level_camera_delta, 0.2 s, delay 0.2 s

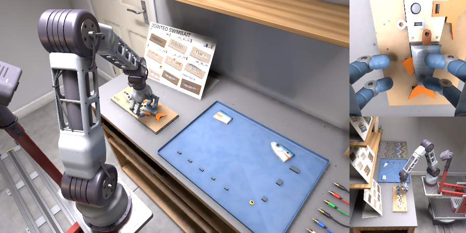R -206 761 783, 0 100 0, 71 0 70, 43, tips 18 -29 131, 18 29 131, -18 29 131, -18 -29 131. Base. Camera 806, -7 72 69, 100 9 0

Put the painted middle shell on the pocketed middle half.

R539466495500500500509t500495502i500505503m500506503r500494503 B500500500
